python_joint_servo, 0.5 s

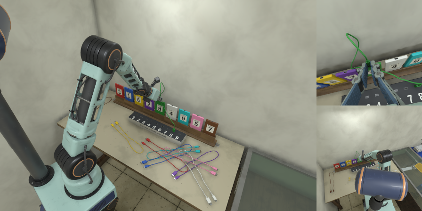R joints 0 23 19 120 49 -12 -50, 613 164 190, 69 16 -70, 22 -98 0, 11. Torso joints 346. Base. Camera -60 -457 865, 57 53 -62, 70 -72 3
arm.servo_j([-0.003, 0.399, 0.338, 2.100, 0.851, -0.204, -0.864])
arm.gripper.move(0.011)
torso.move(0.346)
base.move(0.000, 0.000, 0.000)

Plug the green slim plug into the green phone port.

arm.servo_j([0.062, 0.435, 0.409, 2.110, 0.770, -0.248, -0.804])
arm.gripper.move(0.000)
